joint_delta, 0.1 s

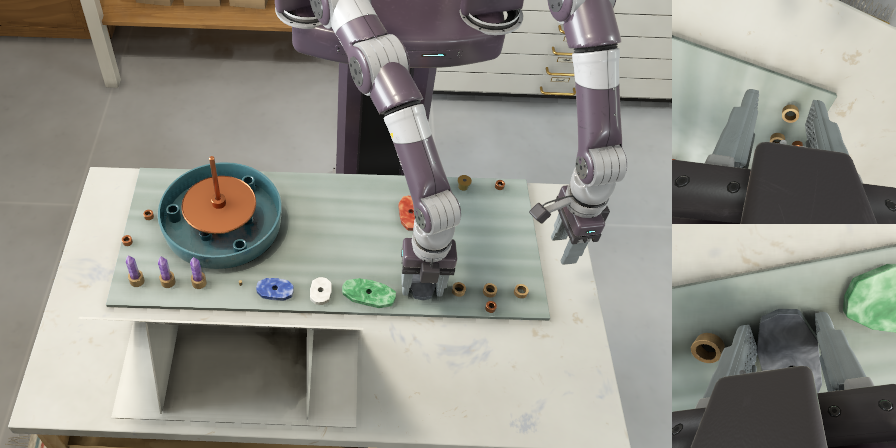R joints -26 83 7 37 0 53 26, 549 57 765, 1 0 -100, 1 -100 0, 54. L joints 15 52 12 77 0 40 86, 513 310 861, 0 0 -100, 98 17 0, 44. Torso joints 707. Base. Camera 1348 -105 1972, -62 -1 -79, -3 100 2

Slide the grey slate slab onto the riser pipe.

R502467515527499490498490 L500499500501500499500500 B500500500
